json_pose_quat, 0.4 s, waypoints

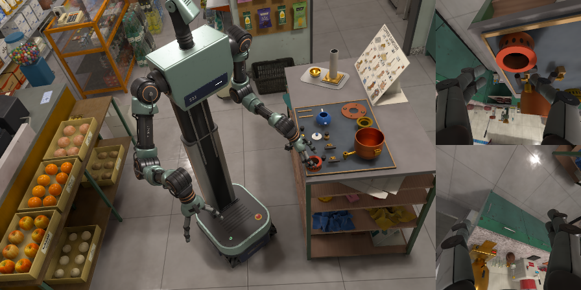R 522 -351 1142, 29 0 -96, 0 100 0, 126, tips 0 -75 146, 12 74 147, -12 74 147. L 453 306 944, 48 30 -82, -60 80 -5, 77, tips 0 48 146, 12 -47 147, -12 -47 147. Base. Camera 1241 -537 2268, -64 30 -70, 58 80 -19
{"right": {"position": [0.522, -0.351, 1.142], "rotation": [0.148, 0.000, 0.989, 0.001], "gripper": 0.126, "thumb": [0.000, -0.075, 0.146], "index": [0.012, 0.074, 0.147], "middle": [-0.012, 0.074, 0.147]}, "left": {"position": [0.453, 0.306, 0.944], "rotation": [0.291, -0.307, 0.904, 0.070], "gripper": 0.077, "thumb": [0.000, 0.048, 0.146], "index": [0.012, -0.047, 0.147], "middle": [-0.012, -0.047, 0.147]}, "base": [0.000, 0.000, 0.000]}

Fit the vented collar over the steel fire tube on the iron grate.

{"right": {"position": [0.521, -0.351, 1.142], "rotation": [0.149, 0.000, 0.989, 0.000]}, "left": {"position": [0.443, 0.316, 0.937], "rotation": [0.319, -0.266, 0.905, 0.092], "thumb": [0.000, 0.048, 0.145]}}
